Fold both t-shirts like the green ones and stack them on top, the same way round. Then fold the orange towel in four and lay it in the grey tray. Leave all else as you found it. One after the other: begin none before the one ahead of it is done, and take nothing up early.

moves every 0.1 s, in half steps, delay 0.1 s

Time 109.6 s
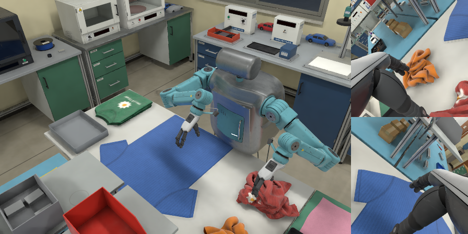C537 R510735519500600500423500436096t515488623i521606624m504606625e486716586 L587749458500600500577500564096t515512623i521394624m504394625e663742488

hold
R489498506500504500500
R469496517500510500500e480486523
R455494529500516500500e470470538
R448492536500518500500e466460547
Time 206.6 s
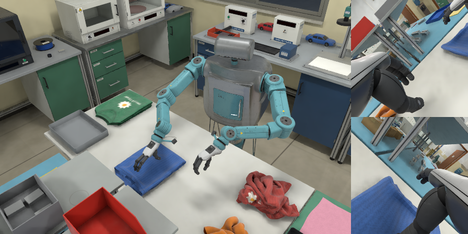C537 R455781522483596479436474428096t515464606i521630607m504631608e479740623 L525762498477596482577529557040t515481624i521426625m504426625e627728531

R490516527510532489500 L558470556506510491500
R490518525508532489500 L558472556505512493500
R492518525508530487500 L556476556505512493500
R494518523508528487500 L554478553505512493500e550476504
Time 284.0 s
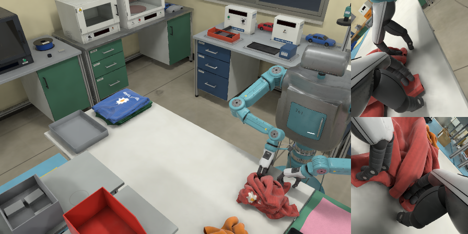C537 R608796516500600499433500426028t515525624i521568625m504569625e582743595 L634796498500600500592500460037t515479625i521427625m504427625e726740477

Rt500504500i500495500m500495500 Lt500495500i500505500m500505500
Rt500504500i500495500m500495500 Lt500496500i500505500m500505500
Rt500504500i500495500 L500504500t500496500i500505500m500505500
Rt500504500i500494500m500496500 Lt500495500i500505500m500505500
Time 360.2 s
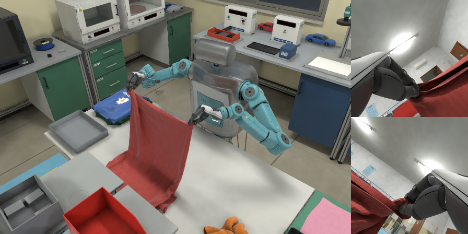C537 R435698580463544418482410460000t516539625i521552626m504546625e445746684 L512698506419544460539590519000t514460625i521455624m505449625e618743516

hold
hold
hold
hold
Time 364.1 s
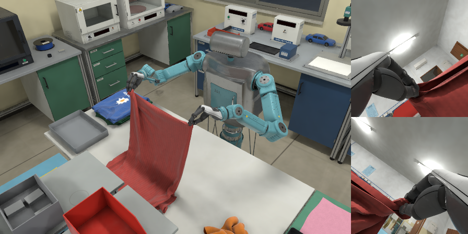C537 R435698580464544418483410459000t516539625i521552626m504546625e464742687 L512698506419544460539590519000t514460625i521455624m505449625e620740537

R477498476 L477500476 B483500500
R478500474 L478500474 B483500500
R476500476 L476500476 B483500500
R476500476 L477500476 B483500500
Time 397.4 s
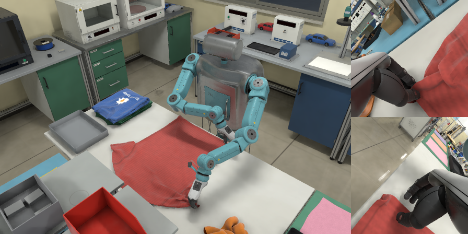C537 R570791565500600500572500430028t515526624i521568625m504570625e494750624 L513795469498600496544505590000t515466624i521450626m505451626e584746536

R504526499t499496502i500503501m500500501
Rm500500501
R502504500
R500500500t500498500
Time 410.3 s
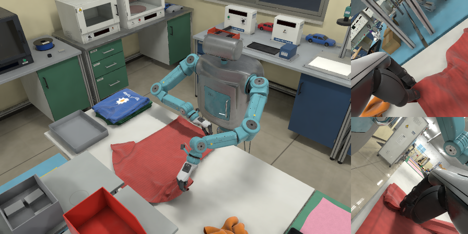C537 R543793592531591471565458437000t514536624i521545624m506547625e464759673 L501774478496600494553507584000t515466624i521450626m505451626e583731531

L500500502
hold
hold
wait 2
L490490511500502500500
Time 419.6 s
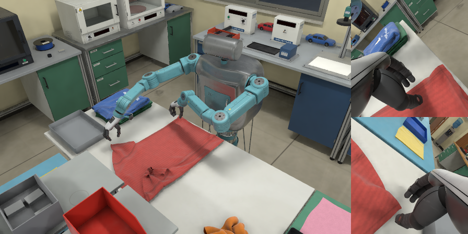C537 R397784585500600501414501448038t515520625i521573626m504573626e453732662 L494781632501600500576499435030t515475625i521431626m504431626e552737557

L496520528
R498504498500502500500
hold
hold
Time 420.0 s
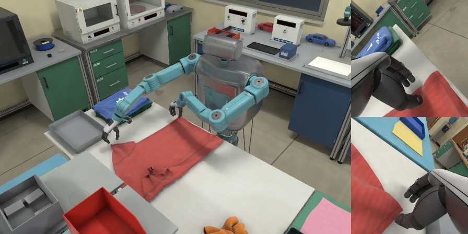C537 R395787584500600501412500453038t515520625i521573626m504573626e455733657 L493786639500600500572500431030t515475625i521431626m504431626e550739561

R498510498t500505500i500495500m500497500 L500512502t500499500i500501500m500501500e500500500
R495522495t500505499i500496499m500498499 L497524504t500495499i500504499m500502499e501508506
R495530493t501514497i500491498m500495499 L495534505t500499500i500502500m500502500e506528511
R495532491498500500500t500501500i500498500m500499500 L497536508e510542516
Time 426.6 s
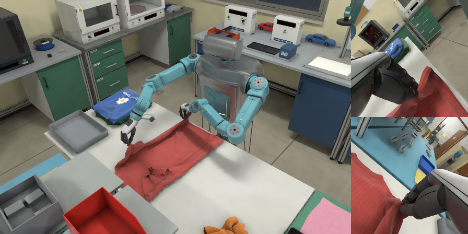C537 R429764549490599490429486431000t515540625i520552626m505549626e461727643 L507781626484597516570523432000t513461624i522452625m504450625e573749543

R550526451495490503500e525510470 L524510476505500505500
R546532455495490505500e525510470 L524512476505500505500
R545534457495490505500 L524514476507500505500
R542538462495492503500 L524516477507500505500
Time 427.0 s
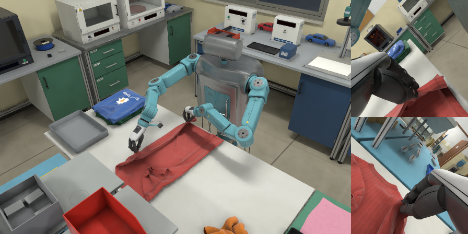C537 R440769538487598487435482426000t515540625i520551626m505549626e466729636 L512782621479596520569529434000t513461624i522452625m504450625e583750539

R538540466496494501500 L524518479505500507500
R531540469496494501500 L522520479505500507500
R529540472495494503500 L519522481505500505500
R526538476 L517522482505500505500
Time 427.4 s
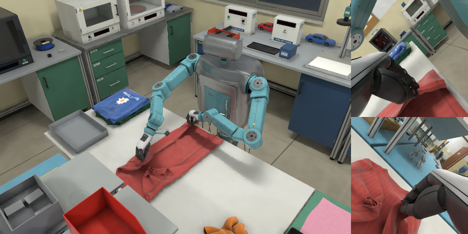C537 R448777530487598483439478423000t515540625i520551626m505549626e472733631 L517786616475594524568535435000t513461624i522452625m504450625e594752536

R524538479497496504500 L517522484507500505500
R519534483495496503500 L514522486505500505500
R514532488496496501500 L510520489505500505500
R507520493 L505512495
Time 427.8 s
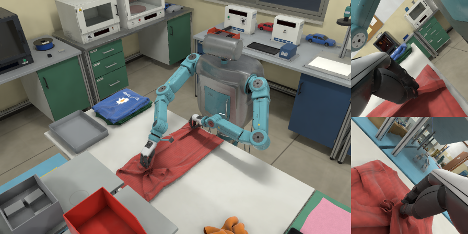C537 R453785526485597480442475422000t515540625i520551626m505549626e478737627 L520790613471591528566540437000t512461624i522452625m504450625e602753535

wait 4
L500500500
hold
R502498498
R505490495
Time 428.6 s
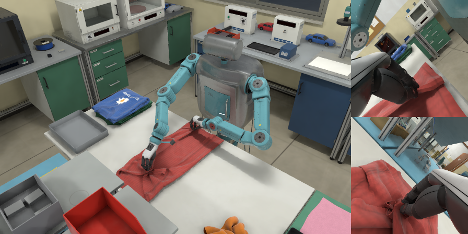C537 R454787525485597479443474422000t515540625i520551626m505549626e479738627 L521792613470591529566542437000t512461624i522452625m504450626e604753535

R510484489 L502500498
R514486486e508482485 L505500497
R519490483500498502500e511480482
R522496479e520484479 L503502496
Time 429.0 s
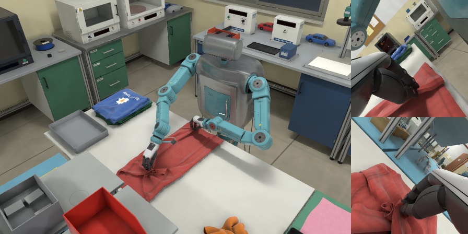C537 R456785523485597479443474422000t515540625i520551626m505549626e481736625 L521792612470591529566542437000t512461624i522452625m504450626e604752535

R522502477500496500500 L503502496
R521506481 L505502497
R519510485498498502500 L505502497
R514514488498498502500 L503504496
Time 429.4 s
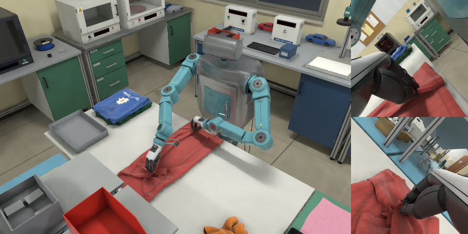C537 R461785518485597479445474421000t515540625i520551626m505549626e486734620 L522792612470591529566542437000t512461624i522452625m504450626e605752534

R511514492498496502500
hold
R502502498 L502500500
hold
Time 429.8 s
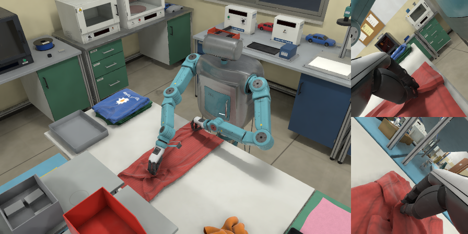C537 R463788517484596477447472420000t515540625i520551626m505549626e489735619 L522793611470591529566542437000t512461624i522452625m504450626e605752534

hold
hold
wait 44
R500502498t504530486i499482491m500490494 Lt506471487i497517491m501510495
R502506498t502516493i500494496m499500497 Lt504485494i499505497m500500498
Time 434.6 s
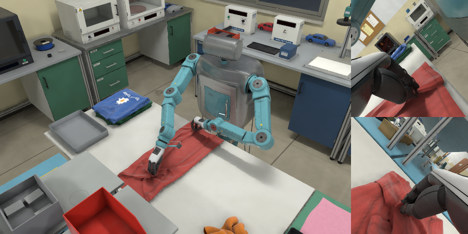C537 R463787517484596477447472420000t515540625i520551626m505549626e489735619 L522793611470591529566542437000t512461624i522452625m504450625e606752534

R504508499t501495499i501513501m499514500 L500500498t503504499i500487501m500487500
R504508499t500484500i500519501m501515500 L503500496t503514500i500480501m500483500e499490494
R507506497t501481500i500517499m501518500 L507502493t503518501i499478501m501482500
R511504496i500510499 L512502488t501514501i499486500m500490500
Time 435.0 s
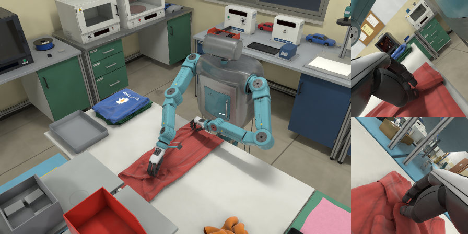C537 R464789516484596477447472420015t515533624i521564626m504562625e490736618 L523793611470591530566542437015t515467624i522438626m504437625e606751533

R515502494t500495500i500503499m500506500 L517500484t500505500i499496499m500496500
R517500495 L519498481
R519496495i500499500 L522498479
R519490495m500499500 L522494479
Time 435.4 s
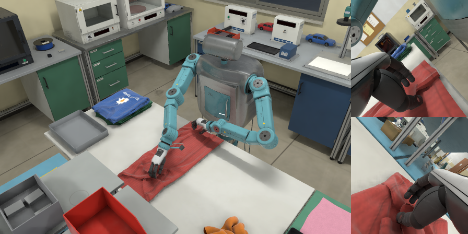C537 R467789515484596477447472420031t515524624i521570625m504570625e492736617 L527793607470591529566542437031t515476624i521430625m504430625e609748531

R517476497 L520482479
R512468500 L518470479
R506476501 L510478487
hold
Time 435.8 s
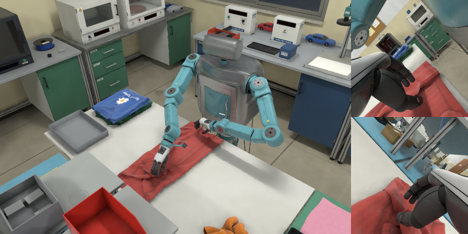C537 R470784515484596477447472420030t515524624i521569625m504569625e491735618 L531788602470591529566542437031t515476624i521431625m504430625e614741529

L500500500
hold
Rt500497500i500504500m500504500 L500498498t500503500i500496500m500497500
R499490504t500491500i500509500m500509500 L498490486496494497500t500509500i500491500m500491500
R499478508t500486500i500514500m500514500 L498482473495486495500t500514500i500486500m500486500
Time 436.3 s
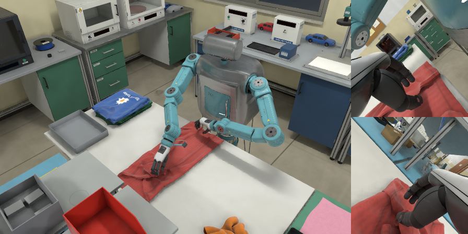C537 R470784515484596477447472420031t515524624i521570625m504570625e490734618 L531788602470591529566542437031t515476624i521430625m504430625e615740528

R496470512500502498500t500483500i500517500m500517500e472482512 L498474463493480491500t500517500i500484500m500483500
R495468515m500512500e465474515 L496470459493478491500m500488500
R495468521e460476520 L493468452493476491500
R494468523i500502500e462486524 L492468448492474489500
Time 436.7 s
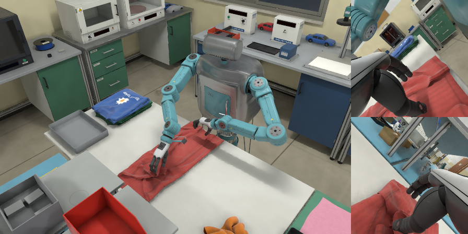C537 R470778517484596477446472420065t515507624i521587625m504587625e485731620 L530783595472593522575536445065t515493624i521413625m504413625e619738528

R494468527e463496527 L489468442490472486500
R491470531 L488468435492470489500
R488474539500498500500 L489468427495468493500
R486474546498496500500 L488468421498464498500
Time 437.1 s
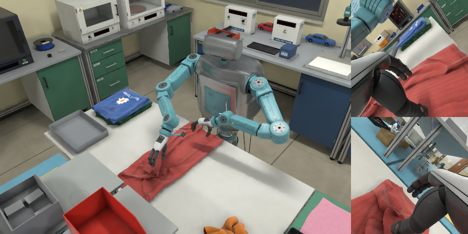C537 R469772523484596477446472420070t515504624i521590625m504589625e476729626 L528776582477597511588526460069t515495624i521411625m504411625e621734527

R485476554 L487470415500462500500
R482480560498496500500 L486470411500462500500
R482482564498496502500 L482472412498462500500
R483486568 L477478417498462500500
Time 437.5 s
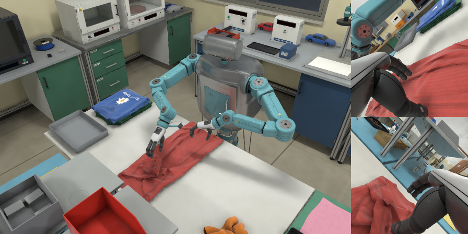C537 R465766534485596475448471420070t515504624i521590625m504589625e465729637 L526770564476597504596524485069t515495624i521411625m504411625e626729527

R485490567500496500500e462492563 L469484428500462502500
R488494563500496500500 L461490439500462502500
R492498562498496502500 L457496451497464506500
R496504560496498501500 L456500457494468509500e460518498
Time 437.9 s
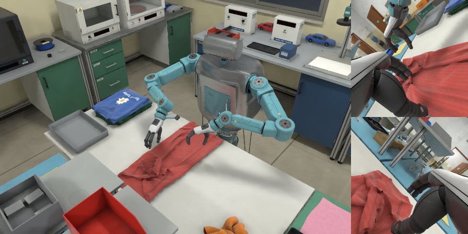C537 R462763548484595473451469419070t515504624i521590625m504589625e457728650 L520766548475597497596525512070t515495624i521411625m504411625e623729526

R499506557496498501500 L457500463496470512500e460518500
R501506555497498504500 L457500465496470512500e459520502
R504506551497498504500 L461500467496472510500
R507508548498498502500 L464502470497476508500
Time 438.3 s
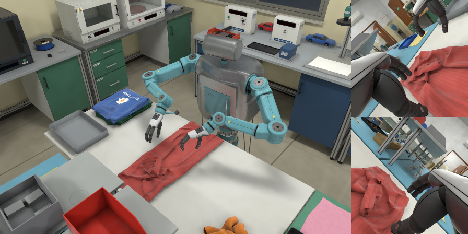C537 R462764560483594470453465419070t515504624i521590625m504589625e453730663 L510766539470595489589532533070t515495624i521411625m504411625e615733526

R506510541498498502500 L468502475495478507500
R505508535498498502500 L473500479495482505500
R503506521 L485500490497490504500
R501502506 L495500495500496502500
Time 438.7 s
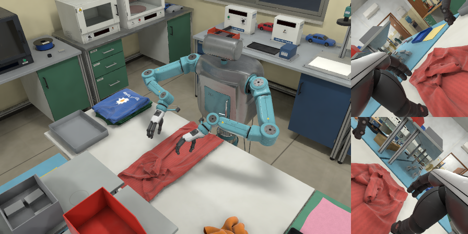C537 R463766569482593467455463419070t515504624i521590625m504589625e451732672 L503766533468593481581537546070t515495624i521411625m504411625e607737527

hold
L500500500
R500500500
B494500500
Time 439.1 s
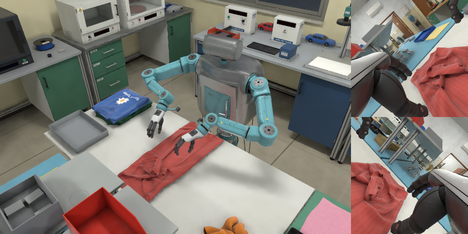C537 R463766570482593467455463419070t515504624i521590625m504589625e451732673 L502766532468593480579538548070t515495624i521411625m504411625e606738527

B482500500
B469501500
B458501501
B449501501
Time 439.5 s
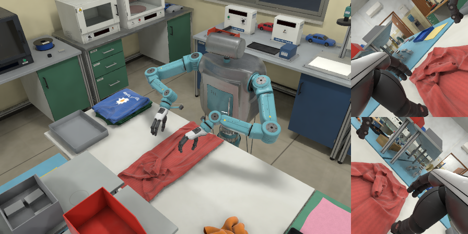C537 R470766577482593468455463419070t515504624i521590625m504589625e456732677 L509766539468593481579538548070t515495624i521411625m504411625e611738532

B443502501
B439502500
B437501500
B439501501
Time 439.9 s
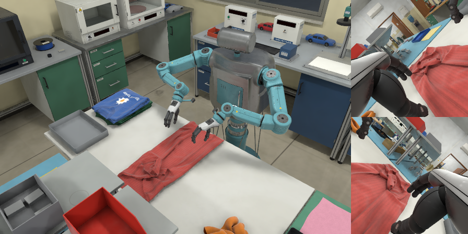C537 R488766594482593467455463419070t515504624i521590625m504589625e473732694 L528766556468593480579538548070t515495624i521411625m504411625e629738550

B443502501
B449502500
B458501500
B468500501
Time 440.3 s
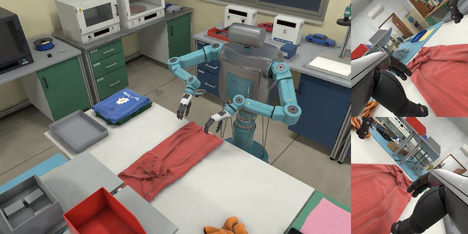C537 R506766612482593467455463419070t515504624i521590625m504589625e492732712 L545766574468593480579538548070t515495624i521411625m504411625e647738568

B480500501
hold
hold
hold
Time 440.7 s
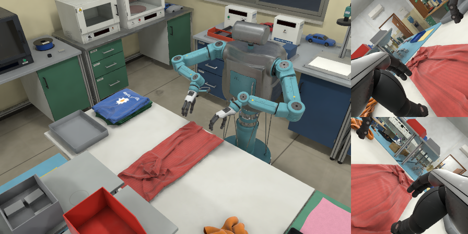C537 R511766617482593467455463419070t515504624i521590625m504589625e498732719 L551766579468593480579538548070t515495624i521411625m504411625e655738575

hold
hold
hold
hold
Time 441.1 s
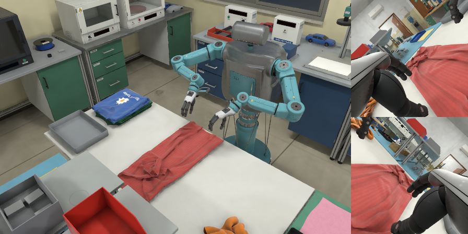C537 R511766616482593467455463419070t515504624i521590625m504589625e498732719 L550766578468593480579538548070t515495624i521411625m504411625e654738574

R512510516498500502500 L512512516500500502500
R525524532495500503500 L525524532497500506500
R534536542493500503500 L532538540495500507500
R536542542491500503500 L534546540495500507500
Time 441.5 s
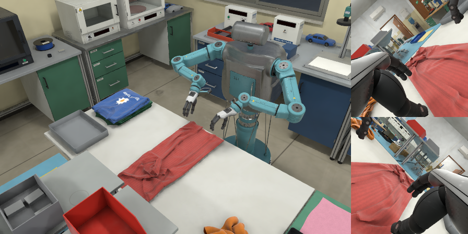C537 R514769621481592465456460420070t515504624i521590625m504589625e498735721 L553769583465591479578541547070t515495624i521411625m504411625e656740575

R532550540491500505500 L532554540495500507500
R527556533491500507500e514538529 L527558535495500507500
R520562526491500507500e515536523 L520562526494500509500
R514564516491500505500 L514566516496500510500
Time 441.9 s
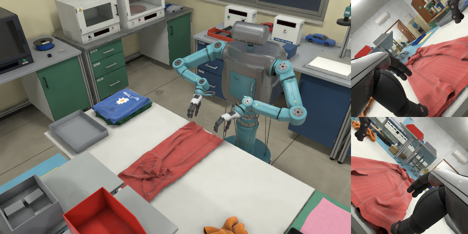C537 R520780628477588459457453423070t515504624i521590625m504589625e501743728 L560781591460588476576547546070t515495624i521411625m504411625e662749579

R505564507 L505566507e511526518
R500560500 L498562500
R497554495 L495554495
R495546493 L495546493
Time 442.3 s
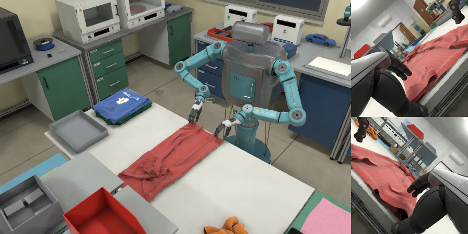C537 R521793630476587457458450424070t515504624i521590625m504589625e504750731 L560794592457587474574550545070t515495624i521411625m504411625e665755583

R495526495 L497526495
hold
R500500500
hold
hold
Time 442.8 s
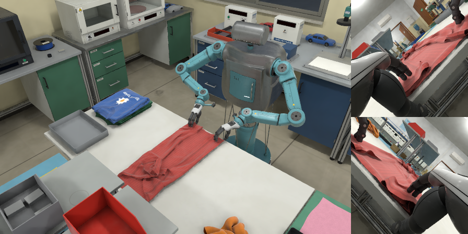C537 R520798629476587457458450424070t515504624i521590625m504589625e506753731 L560799591457587475574550545070t515495624i521411625m504411625e665758585

hold
R498500500
L498500498
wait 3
R500504500 L500502500
R502508500 L502506502
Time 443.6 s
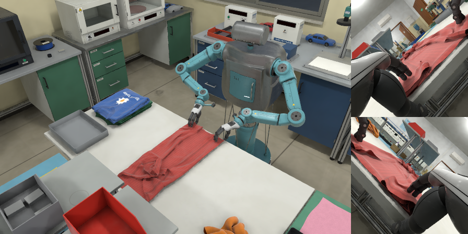C537 R520798629476587457458450424070t515504624i521590625m504589625e506753731 L559799591457587475574550545070t515495624i521411625m504411625e665757585

R504510501 L502508502
R502508502 L502506502
R500506502
L500502500
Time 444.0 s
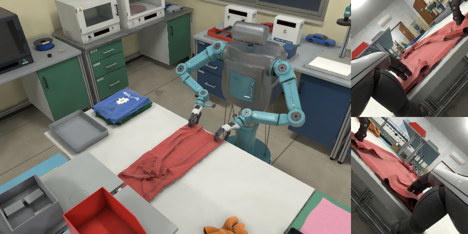C537 R521800629476587457458450424070t515504624i521590625m504589625e507754731 L560800591457587475574550545070t515495624i521411625m504411625e665758585

R500500500
L500500500
hold
R500502498 L500500500
R498504498 L498502498
R498504498 L498504498
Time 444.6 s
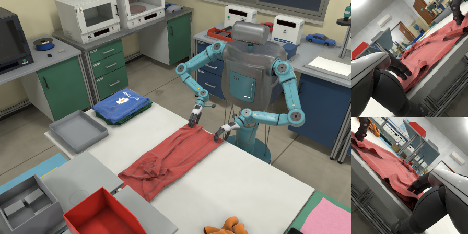C537 R521800629476587457458450424070t515504624i521590625m504589625e507754731 L560800591457587475574550545070t515495624i521411625m504411625e665758586

L498504500
R500502500
hold
hold
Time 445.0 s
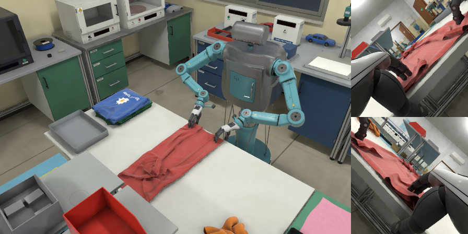C537 R520801629476587457458450424070t515504624i521590625m504589625e507754731 L559801591457587475574550545070t515495624i521411625m504411625e665759586

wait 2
R498502498 L498502500
R498504498
R498504498 L498504498
hold
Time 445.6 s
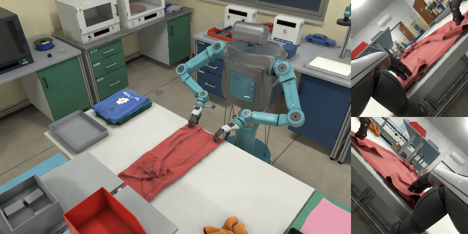C537 R520801628476587456458450424070t515504624i521590625m504589625e507754730 L559801591457587475574550545070t515495624i521411625m504411625e665759586

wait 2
R500502498 L500502500
R500504498 L498502500
L498502500
Ri500499501 L498502500
